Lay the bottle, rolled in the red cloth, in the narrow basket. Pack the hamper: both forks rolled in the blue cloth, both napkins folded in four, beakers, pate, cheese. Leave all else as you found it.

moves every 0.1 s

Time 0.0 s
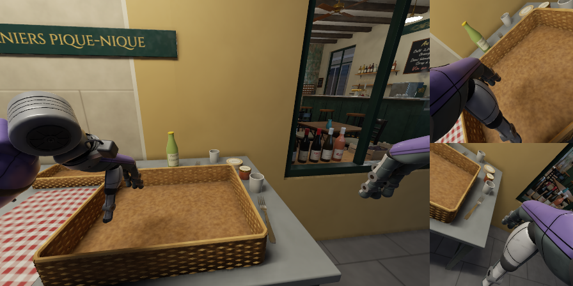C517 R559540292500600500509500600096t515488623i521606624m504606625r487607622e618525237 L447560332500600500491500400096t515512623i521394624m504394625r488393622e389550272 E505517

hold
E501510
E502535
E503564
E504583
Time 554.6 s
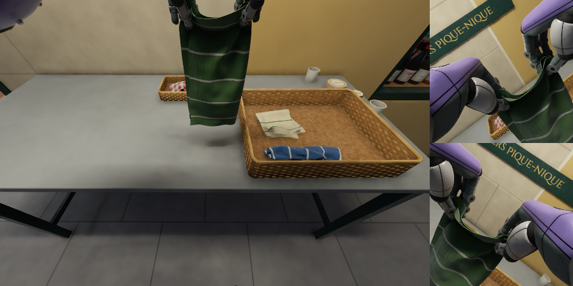C548 R511520343485592537480460590000t516543622i521557625m504555624r487553622e596497277 L486520343514591538481540410000t516459625i522446627m504450626r488455620e409519288 E500549

B510459500
B509460501
B509460501
B509461500
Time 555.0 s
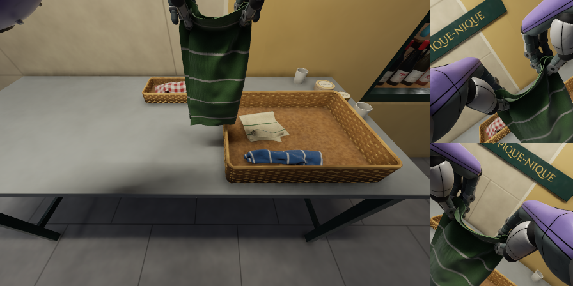C548 R511520343485592537480460590000t516543622i521557625m504555624r487553622e593497276 L485520343514592538481540410000t516459625i522446627m504450626r488455620e407519288 E500549

B509461500
B509461500
B508463500
B508463500
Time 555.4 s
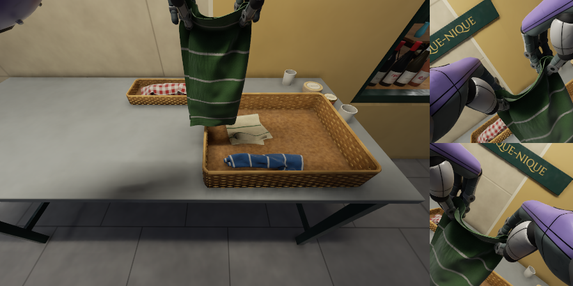C548 R511520343485592537480460590000t516543622i521557625m504555624r487553622e594497276 L486520343514592538481540410000t516459625i522446627m504450626r488455620e407519287 E500549

B508465501
B509464501
B509465500
B508466500
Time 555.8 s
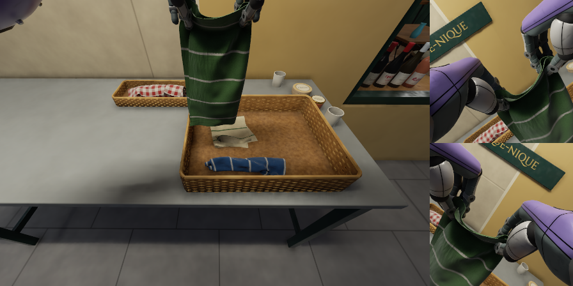C548 R511520343485592537480460590000t516543622i521557625m504555624r487553622e595497277 L486520343514591538481540410000t516459625i522446627m504450626r488455620e409519288 E500549

B507467500
B507468500
B507469500
B507470501
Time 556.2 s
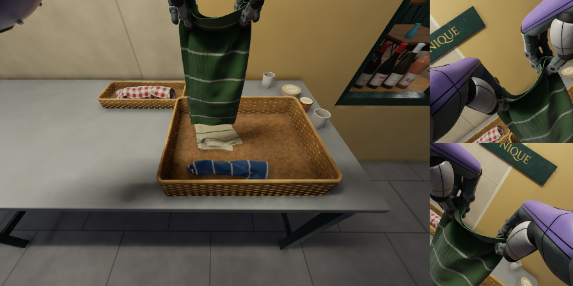C548 R511520343485592537480460590000t516543622i521557625m504555624r487553622e594497276 L486520343514591538481540410000t516459625i522446627m504450626r488455620e407519288 E500549

B507471501
B507472500
B506473500
B506474500
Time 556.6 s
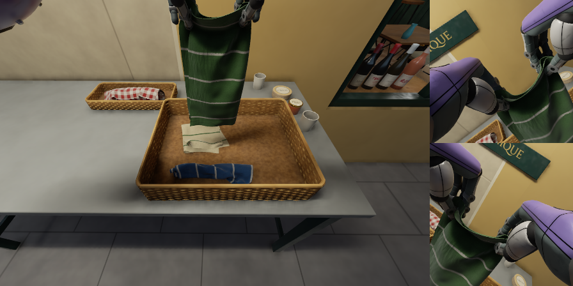C548 R511520343485592537480460590000t516543622i521557625m504555624r487553622e594497276 L486520343514592538481540410000t516459625i522446627m504450626r488455620e407519287 E500549

B506475500
B506476500
B505478500
B505479500
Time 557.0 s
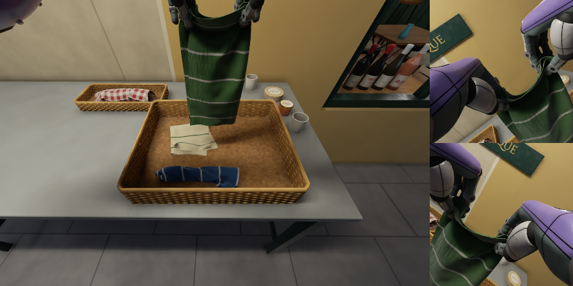C548 R511520343485592537480460590000t516543622i521557625m504555624r487553622e595497276 L485520343514592538481540410000t516459625i522446627m504450626r488455620e408519288 E500549

B504480500
B504481501
B504482501
B504484500
